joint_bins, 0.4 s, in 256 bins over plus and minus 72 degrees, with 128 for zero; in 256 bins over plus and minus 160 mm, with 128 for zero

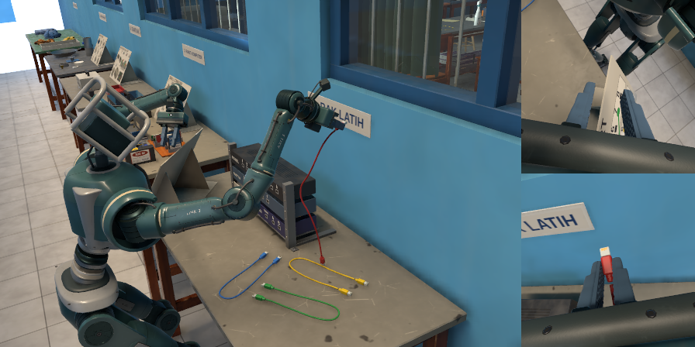R joints 102 40 -41 63 60 -85 5, 647 -367 1260, 84 10 -53, 12 -99 -1, 12. L joints 127 63 -103 99 152 -109 -85, 320 246 1100, -46 -45 -76, -70 71 1, 34. Torso joints 296. Base. Camera -209 -1471 1742, 43 81 -41, 87 -50 -7

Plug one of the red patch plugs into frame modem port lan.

128 128 128 128 128 128 128 0 128 128 128 128 128 128 128 78 128 128 128 128
